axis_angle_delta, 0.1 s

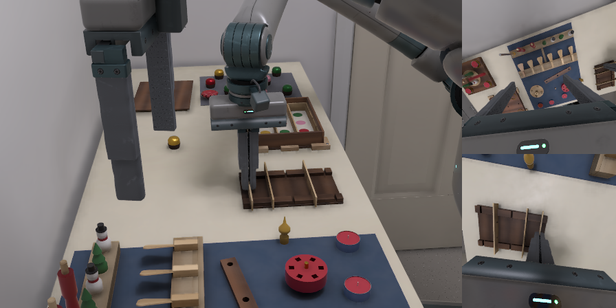R 522 29 22, 0 0 -100, 98 18 0, 2. L 583 432 302, 0 0 -100, 0 -100 0, 128. Base. Camera 438 910 563, 11 -87 -48, -99 -12 -3

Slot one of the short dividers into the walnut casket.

right position: 0.0 0.0 0.3; rotation: -0.91 0.02 0.42 0.1; gripper: 0.0
left position: 0.0 0.0 0.0; rotation: 0.70 -0.71 0.02 0.1
base: 0.0 0.0 0.0
